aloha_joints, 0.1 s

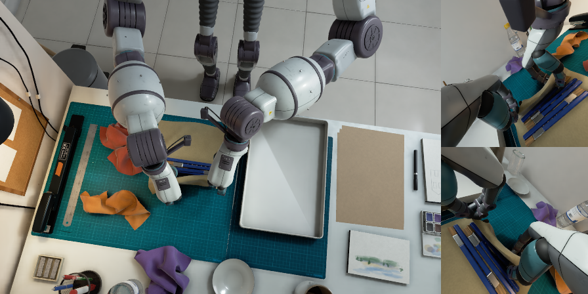R joints 48 12 -28 78 22 -84 5, 752 -90 30, -29 -11 -95, 89 32 -31, 21, tips 22 37 153, 29 78 154, 6 79 154. L joints 48 25 -46 97 18 -73 38, 727 59 70, 0 1 -100, -99 14 1, 0, tips 19 -55 151, 30 -68 154, 6 -66 153. Torso joints 530. Base. Camera 924 78 1038, -29 -3 -96, -14 99 1
[0.830, 0.438, -0.804, 1.693, 0.307, -1.269, 0.667, 0.00, 0.019, -0.055, 0.151, 0.030, -0.068, 0.154, 0.006, -0.066, 0.153, 0.837, 0.201, -0.481, 1.365, 0.393, -1.469, 0.080, 0.18, 0.022, 0.037, 0.153, 0.029, 0.078, 0.154, 0.006, 0.079, 0.154, 0.530, 0.000, 0.000, 0.000]

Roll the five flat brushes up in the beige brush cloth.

[0.830, 0.438, -0.805, 1.693, 0.306, -1.269, 0.668, 0.00, 0.023, -0.065, 0.147, 0.029, -0.057, 0.150, 0.006, -0.064, 0.152, 0.853, 0.209, -0.504, 1.351, 0.411, -1.480, 0.093, 0.13, 0.021, 0.040, 0.153, 0.029, 0.074, 0.154, 0.006, 0.075, 0.154, 0.530, 0.000, 0.000, 0.000]
